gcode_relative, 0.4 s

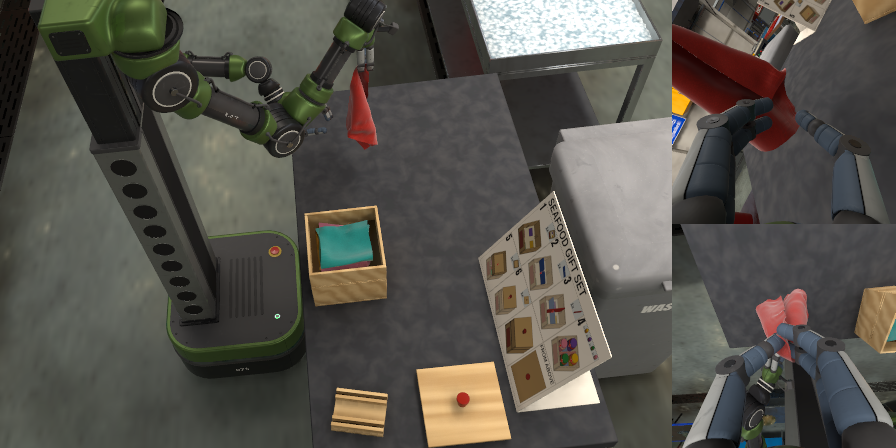R 507 79 353, 0 0 -100, 1 -100 0, 0, tips 0 -7 146, 12 1 147, -12 2 148. L 387 87 152, 87 -43 -23, -41 -39 -83, 25, tips 0 22 145, 12 -20 146, -12 -20 147. Base. Camera 404 -1271 1566, -1 58 -81, 99 -8 -7

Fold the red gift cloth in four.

T2 G91 G1 X5.1 Y1.0 Z-3.7 A8.9 B-10.0 C-7.3 S24.8
